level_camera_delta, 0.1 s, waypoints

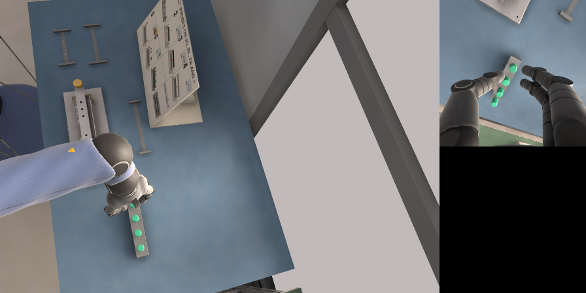R -100 1029 201, 0 100 0, 78 0 62, 33, tips 0 -28 176, 15 27 178, -15 27 178. Base. Camera 2002, 15 93 35, 99 -16 0

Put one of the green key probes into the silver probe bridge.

R501503499499500499501t500499500i500500500m500500500 B500500500
